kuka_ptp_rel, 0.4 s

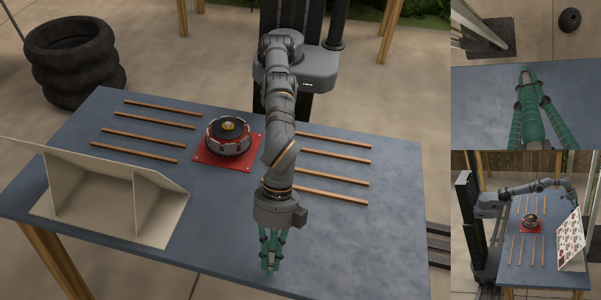R joints 2 -13 72 24 -21 72 -47, 841 110 37, 38 6 -92, 58 -79 19, 16. Torso joints 726. Base. Camera 1309 148 893, -68 -21 -70, -27 96 -2

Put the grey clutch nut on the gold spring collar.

PTP_REL {A1 0.41, A2 -0.62, A3 0.90, A4 1.07, A5 0.27, A6 -0.73, A7 0.46}
